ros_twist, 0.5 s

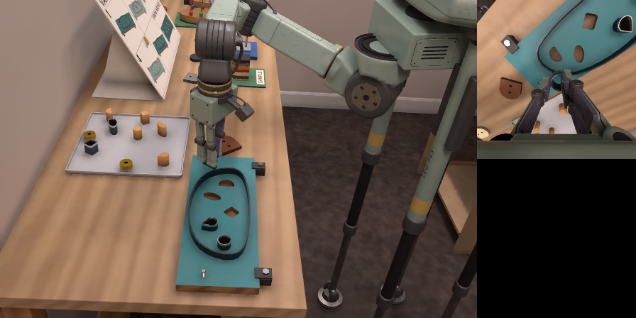R 620 129 83, 1 0 -100, 71 70 0, 20. Base. Camera 740 935 687, -17 -78 -60, -98 17 6

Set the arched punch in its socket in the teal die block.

twist: {linear: {x: -0.051, y: 0.039, z: -0.020}, angular: {x: -0.01, y: 0.02, z: 1.05}}
gripper: {position: 0.012}
cmd_vel: {linear: {x: 0.000, y: 0.000}, angular: {z: 0.000}}
